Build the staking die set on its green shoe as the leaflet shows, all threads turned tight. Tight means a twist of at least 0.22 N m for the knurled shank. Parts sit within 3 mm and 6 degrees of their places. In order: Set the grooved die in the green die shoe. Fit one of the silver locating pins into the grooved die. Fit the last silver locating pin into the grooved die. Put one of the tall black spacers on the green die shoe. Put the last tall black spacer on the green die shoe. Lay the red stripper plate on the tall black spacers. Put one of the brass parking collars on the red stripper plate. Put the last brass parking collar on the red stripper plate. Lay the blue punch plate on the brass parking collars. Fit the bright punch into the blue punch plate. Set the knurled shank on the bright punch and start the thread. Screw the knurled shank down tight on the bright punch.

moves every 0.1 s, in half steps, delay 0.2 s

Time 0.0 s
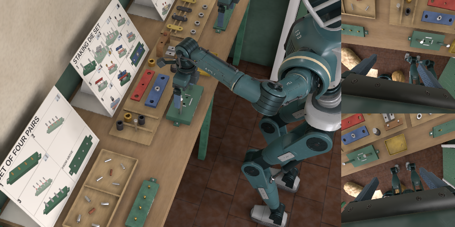C550 R558824644499600500541501591110e610782698 L516833547501600500541500591110e577786504

hold
B500501500
B501503500
B502506499
B502509499
B503512499
B504515499
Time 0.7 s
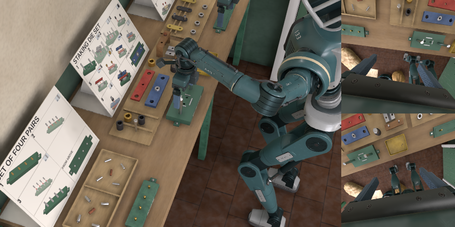C550 R557824643499600500541501591110e609782696 L515833546501600500541500591110e575786502

B505519499
B505521498
B506523498
B506526498
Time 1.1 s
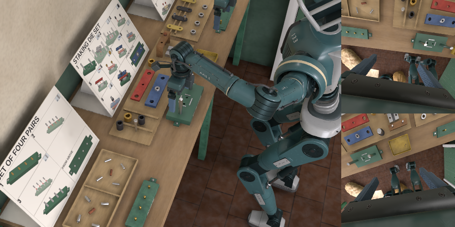C550 R553824638499600500542501591110e604782690 L510833541501600499541500591110e570786496

B507528498
B508530498
B509532498
B509534497
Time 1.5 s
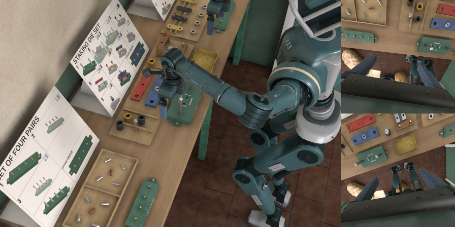C550 R546824629499600500542501591110e597782680 L503833532501600500542500591110e561786487

B509536497
B509537497
B509537497
B510538497
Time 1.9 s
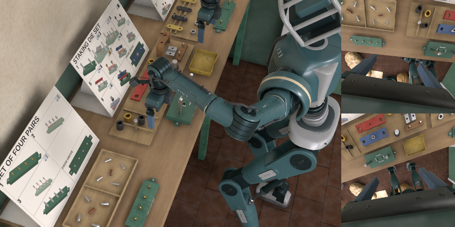C550 R536824618499600500543501590110e588782669 L492833521501600500542500591110e550786475

B510539497
B510540497
B510539497
B510539497
